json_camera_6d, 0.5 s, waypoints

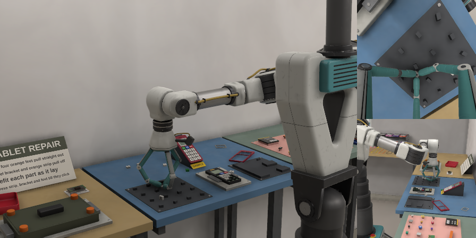R -45 227 1551, 1 97 26, -61 21 -77, 9, tips 0 -8 168, 10 6 169, -11 6 169. Base. Camera 608, -1 -97 -26
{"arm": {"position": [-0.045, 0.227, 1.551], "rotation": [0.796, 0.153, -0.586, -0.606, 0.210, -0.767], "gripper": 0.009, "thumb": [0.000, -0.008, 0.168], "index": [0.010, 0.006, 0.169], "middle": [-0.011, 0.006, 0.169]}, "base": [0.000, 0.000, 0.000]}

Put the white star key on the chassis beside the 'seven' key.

{"arm": {"position": [-0.045, 0.228, 1.551], "rotation": [0.795, 0.154, -0.587, -0.607, 0.211, -0.766], "gripper": 0.006, "thumb": [0.000, -0.007, 0.166], "index": [0.009, 0.005, 0.167], "middle": [-0.009, 0.005, 0.167]}, "base": [0.000, 0.000, 0.000]}
